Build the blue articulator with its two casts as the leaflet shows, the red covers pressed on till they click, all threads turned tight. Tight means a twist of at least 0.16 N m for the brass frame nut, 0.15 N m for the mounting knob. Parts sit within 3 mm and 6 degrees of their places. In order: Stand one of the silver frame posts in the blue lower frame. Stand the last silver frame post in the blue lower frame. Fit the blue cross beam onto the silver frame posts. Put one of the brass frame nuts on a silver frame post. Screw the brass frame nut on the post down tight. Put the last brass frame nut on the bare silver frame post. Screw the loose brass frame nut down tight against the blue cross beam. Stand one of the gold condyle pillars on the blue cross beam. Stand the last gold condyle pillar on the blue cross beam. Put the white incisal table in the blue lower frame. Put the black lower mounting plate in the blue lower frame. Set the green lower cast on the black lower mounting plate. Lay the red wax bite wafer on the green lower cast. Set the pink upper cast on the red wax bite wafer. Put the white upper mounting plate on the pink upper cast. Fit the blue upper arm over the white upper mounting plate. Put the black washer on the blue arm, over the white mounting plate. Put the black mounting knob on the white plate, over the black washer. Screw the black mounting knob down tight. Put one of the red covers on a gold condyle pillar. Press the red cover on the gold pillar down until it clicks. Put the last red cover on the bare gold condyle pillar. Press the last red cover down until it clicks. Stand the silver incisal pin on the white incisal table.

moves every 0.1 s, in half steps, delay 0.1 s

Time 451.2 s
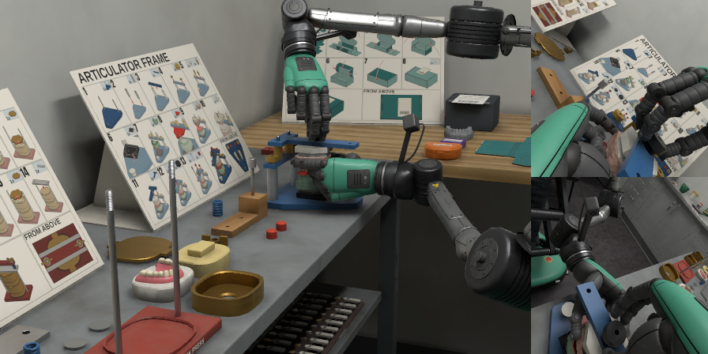C515 R522585639500600500518500402036t515521624i524572625m506572625r490540566l478539559e593542645 L522597637451501587587500549043t514492624i514414625m506455563r490457556l478458551e582608526

hold
Rt500504500i500496500m500495500
R500498498t500505500i500495500
R500498500500502500500i500495500m500495500
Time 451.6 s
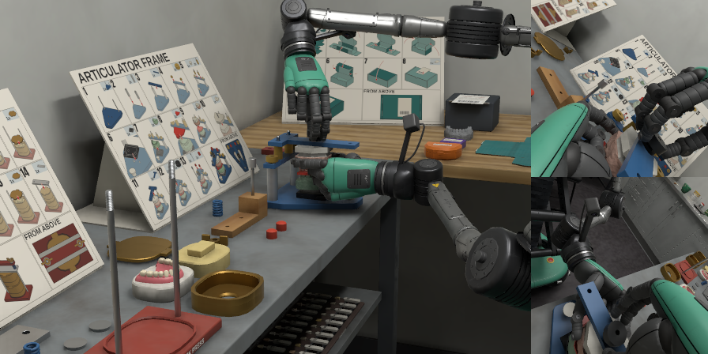C515 R522585639501600500517500402032t515523624i524570625m506570626r490540566l478539559e593542644 L522597637451501587587500549043t514492624i514414625m506455563r490457556l478458551e582608526

R500498500500504500500t500504500i500495500m500495500
R500498500500506500500t500504500i500496500
R502500500500508500500t501504499i499498499m500497499e514496523
R502500500500522502500t502516496i499493498m500493497r500500498l501500498
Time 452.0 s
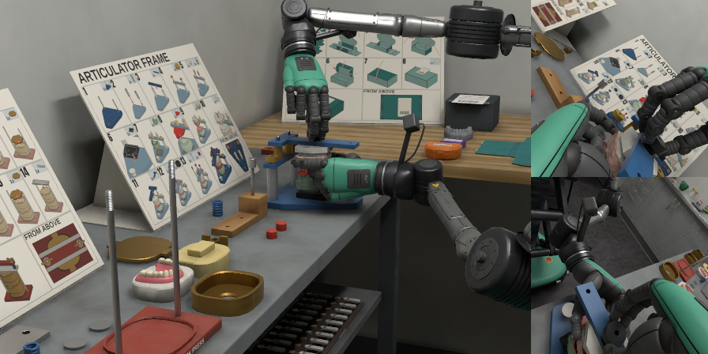C515 R521585638501600500514500401024t515526625i524566626m506566626r490540566l478539559e594542647 L522597637451501587587500549043t514492624i514414625m506455563r490457556l478458551e582609526

R502498500500538502500t503526491i498488496m500488494r500500497
R502498502500564502500t503523492i499489497m500489495l501501497
R502498502500588502500t502521493i498489497m500489496r500500497e586496594
R502498500500600502500t502519494r500500497l500500498
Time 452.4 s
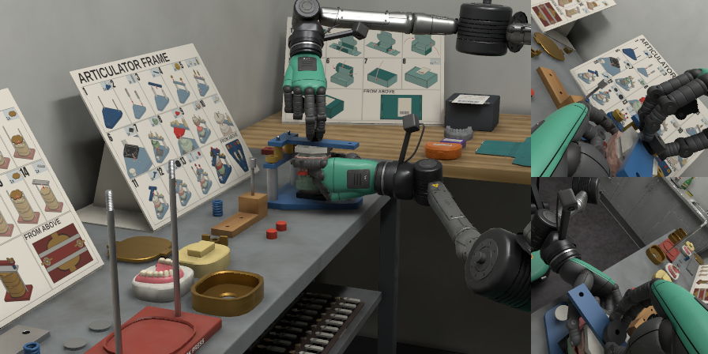C515 R521585639501600501488501401021t515529624i524565625m506565625r490540563l479540557e602542659 L522597637451501587587500549043t514492624i514414625m506455563r490457556l478458551e581609526

R502498498500604502500t502517495i498490498m500490497l500500498
R502498498500602504500t502516496i498491498m499491497r500500497l500500498e572470546
R502498498500600504500t502513496i499492498m499492497l500501498
R502498498500596504500t502512497i499494498m500493498r499501497l500501498
